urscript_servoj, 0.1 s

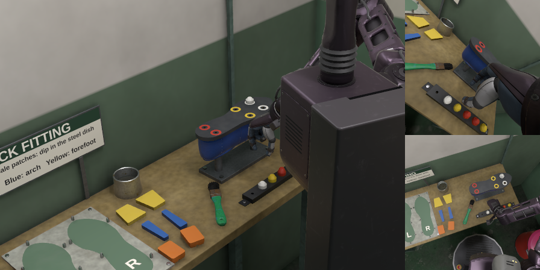R joints 104 26 -129 137 31 -62 106, 383 -8 123, 0 0 -100, 89 45 0, 18, tips 13 18 104, 13 61 105, 5 37 62, -8 33 55, -18 33 50. Torso joints 701. Base. Camera -838 569 959, 82 -28 -50, -35 -93 -5
servoj([1.8214, 0.4457, -2.2565, 2.3841, 0.5491, -1.0817, 1.8587])
rq_move(198)
set_thumb([0.013, 0.018, 0.104])
set_index([0.013, 0.061, 0.105])
set_middle([0.005, 0.037, 0.062])
set_ring([-0.008, 0.033, 0.055])
set_little([-0.018, 0.033, 0.050])
set_torso([0.701])
set_base([0.000, 0.000, 0.0000])

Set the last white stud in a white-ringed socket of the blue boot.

servoj([1.6901, 0.4991, -2.2512, 2.3405, 0.4309, -1.0076, 1.6936])
rq_move(199)
set_thumb([0.013, 0.018, 0.105])
set_ring([-0.008, 0.034, 0.054])
set_little([-0.018, 0.032, 0.050])
set_torso([0.700])
set_base([0.000, 0.000, 0.0001])
